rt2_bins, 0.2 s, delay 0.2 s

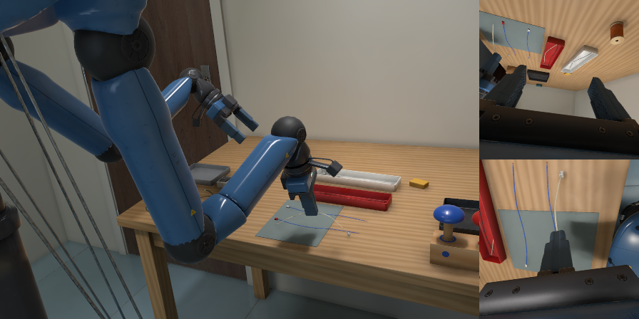R 506 -268 69, 27 -3 -96, -92 -30 -25, 0. L 655 20 191, 19 -68 -71, 97 25 2, 94. Camera -345 -780 597, 71 60 -36, 60 -79 -12

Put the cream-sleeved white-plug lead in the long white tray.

0 127 128 134 126 120 128 255 128 128 128 128 128 128 0
